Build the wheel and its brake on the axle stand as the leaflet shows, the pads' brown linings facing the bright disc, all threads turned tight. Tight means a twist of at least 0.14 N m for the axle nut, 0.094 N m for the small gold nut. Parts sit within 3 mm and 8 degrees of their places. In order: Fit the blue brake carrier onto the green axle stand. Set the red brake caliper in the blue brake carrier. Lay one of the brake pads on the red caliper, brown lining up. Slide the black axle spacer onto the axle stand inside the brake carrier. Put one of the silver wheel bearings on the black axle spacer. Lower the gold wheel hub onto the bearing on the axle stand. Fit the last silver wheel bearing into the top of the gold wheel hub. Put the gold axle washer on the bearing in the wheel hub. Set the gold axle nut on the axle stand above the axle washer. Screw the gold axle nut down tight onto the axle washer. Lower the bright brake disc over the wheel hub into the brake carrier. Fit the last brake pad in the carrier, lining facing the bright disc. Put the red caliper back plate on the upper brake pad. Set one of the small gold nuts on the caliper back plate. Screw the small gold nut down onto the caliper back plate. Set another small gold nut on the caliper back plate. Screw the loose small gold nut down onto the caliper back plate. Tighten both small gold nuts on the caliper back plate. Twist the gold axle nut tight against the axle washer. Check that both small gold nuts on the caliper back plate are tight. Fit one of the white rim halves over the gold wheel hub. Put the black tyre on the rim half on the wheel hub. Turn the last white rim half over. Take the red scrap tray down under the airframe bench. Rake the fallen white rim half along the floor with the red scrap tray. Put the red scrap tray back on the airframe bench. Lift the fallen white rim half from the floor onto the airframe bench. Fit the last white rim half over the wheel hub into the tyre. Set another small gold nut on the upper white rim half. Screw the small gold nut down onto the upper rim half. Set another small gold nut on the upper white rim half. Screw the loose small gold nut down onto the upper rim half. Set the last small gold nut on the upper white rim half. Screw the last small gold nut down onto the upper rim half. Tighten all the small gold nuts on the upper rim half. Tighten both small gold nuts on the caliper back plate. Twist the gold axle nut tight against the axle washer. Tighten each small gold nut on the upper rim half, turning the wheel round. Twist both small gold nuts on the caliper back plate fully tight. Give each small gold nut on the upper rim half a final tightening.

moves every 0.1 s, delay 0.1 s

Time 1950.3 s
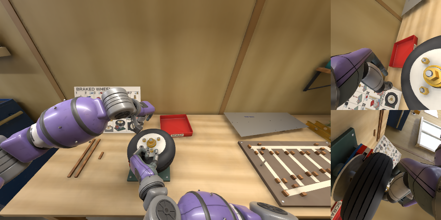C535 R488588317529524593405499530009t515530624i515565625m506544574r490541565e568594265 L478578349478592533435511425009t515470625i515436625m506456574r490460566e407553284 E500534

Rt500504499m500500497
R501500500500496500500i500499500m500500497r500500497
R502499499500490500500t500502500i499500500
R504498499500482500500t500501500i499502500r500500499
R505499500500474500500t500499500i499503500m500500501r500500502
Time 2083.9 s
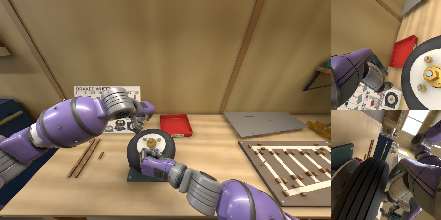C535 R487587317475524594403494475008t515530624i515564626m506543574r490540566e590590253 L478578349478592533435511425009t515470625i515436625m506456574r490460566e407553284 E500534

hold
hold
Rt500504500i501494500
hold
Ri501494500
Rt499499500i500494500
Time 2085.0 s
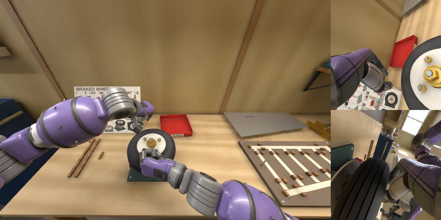C535 R487588317475524594403494475001t515534624i516558626m506543572r490540564e590590253 L478578349478592533435511425009t515470625i515436625m506456574r490460566e407553284 E500534

Rm500500497r500500497
Rm500500497r500500497
Rt501510497i501490497m500500497r500500497
hold
Rt501514496i502486495m500500497r500501498
R500500500500501500500t502515495i503484494m500500497r500501498
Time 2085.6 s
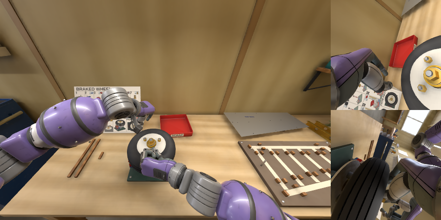C535 R487588317475524594403494475001t515534624i516557626m507544567r490540559e590590253 L478578349478592533435511425009t515470625i515436625m506456574r490460566e407553284 E500534

R500500500500504500500t502516495m500500497
R499500500500506500500m500501498r500501499
R498500500500507500500
R498500500500508500500
R499500500500507500500m500501499r499501499
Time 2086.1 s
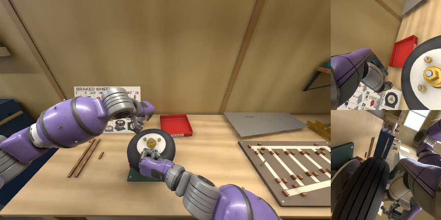C535 R487587317481524595402494482001t515535624i516557626m507545564r490542557e586594251 L478578349478592533435511425009t515470625i515436625m506456574r490460566e407553284 E500534

R499500500500505500500
R500500500500503500500
hold
hold
hold
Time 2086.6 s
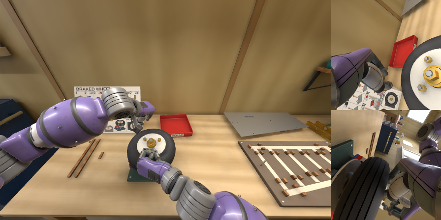C535 R487587317489524596401494490002t515535624i516557626m507546563r489543556e581597248 L478578349478592533435511425009t515470625i515436625m506456574r490460566e407553284 E500534

hold
hold
R499500500500502500500
R499500500500503500500
R498501500500505500500
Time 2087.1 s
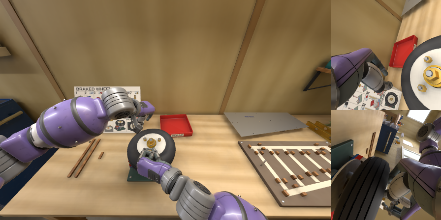C535 R487587317490524597401494491002t515535624i517557626m507546563r489543556e581598247 L478578349478592533435511425009t515470625i515436625m506456574r490460566e407553284 E500534

R498500500500508499500
R498500500500510500500
R498500500500511500500
R498501500500510500500
R498501500500509500500
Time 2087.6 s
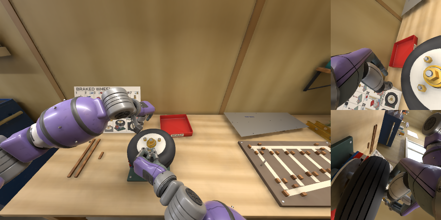C535 R486587317504524597400494505002t515535624i517557626m507546563r489543556e571603242 L478578349478592533435511425009t515470625i515436625m506456574r490460566e407553284 E500534

R499500500500507500500
R499500500500505500500
hold
Rt503515495
hold
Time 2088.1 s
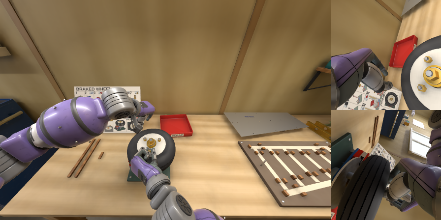C535 R486588317514524596401494516002t515535624i517557626m507546563r489543556e564606238 L478578349478592533435511425009t515470625i515436625m506456574r490460566e407553284 E500534

hold
R500500500500502500500t502517494i502483493
R499500500500504500500
R498500500499507500500
R498500500500510500500
R498500500500511500500
